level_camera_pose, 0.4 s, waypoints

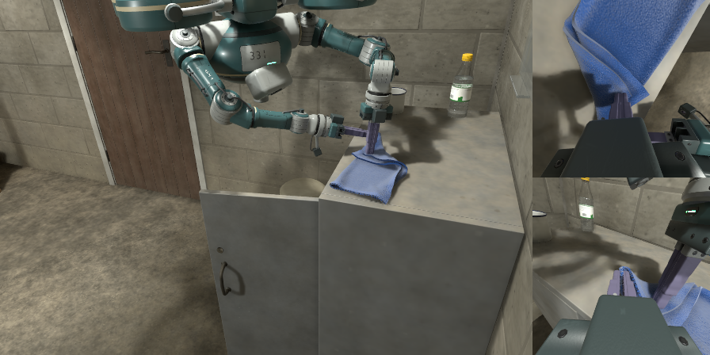R 288 491 1108, 96 26 6, 8 -9 -99, 4. L 272 507 1035, -8 100 -1, -99 -8 -6, 0. Camera 1435, -3 49 87, 100 7 0
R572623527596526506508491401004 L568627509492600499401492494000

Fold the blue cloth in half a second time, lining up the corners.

R572623527596526506508492401000 L568623509491600500401491495020
